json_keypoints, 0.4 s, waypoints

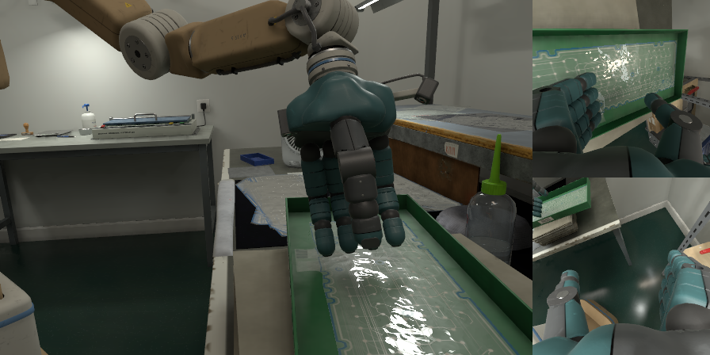R 594 -309 182, 52 51 -68, 49 -84 -25, 156, tips 0 -96 181, 43 93 184, 14 93 184, -14 93 184, -43 93 184. L 741 278 146, 37 -28 -89, 47 -77 44, 86, tips 0 58 180, 43 -54 183, 14 -54 183, -14 -54 183, -43 -54 183. Camera 942 -116 314, -63 74 -24, 76 65 -3
{"right": {"points": [531.0, -369.7, 264.4, 551.0, -234.8, 204.6, 636.9, -382.4, 160.4], "thumb": [0.0, -95.8, 180.6], "index": [42.7, 92.9, 183.7], "middle": [14.2, 92.9, 183.7], "ring": [-14.2, 92.9, 183.7], "little": [-42.7, 92.9, 183.7]}, "left": {"points": [696.0, 311.2, 252.3, 765.5, 237.0, 169.2, 715.9, 318.8, 122.8], "thumb": [0.0, 58.0, 180.5], "index": [42.7, -54.1, 183.5], "middle": [14.2, -54.1, 183.5], "ring": [-14.2, -54.1, 183.5], "little": [-42.7, -54.1, 183.5]}}

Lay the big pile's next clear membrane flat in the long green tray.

{"right": {"points": [531.2, -369.7, 264.2, 551.3, -234.8, 204.3, 637.2, -382.5, 160.3]}, "left": {"points": [684.2, 324.3, 298.4, 756.4, 245.6, 217.9, 701.4, 336.4, 166.3], "thumb": [0.0, 62.6, 180.5], "index": [42.7, -58.9, 183.5], "middle": [14.2, -58.9, 183.5], "ring": [-14.2, -58.9, 183.5], "little": [-42.7, -58.9, 183.5]}}
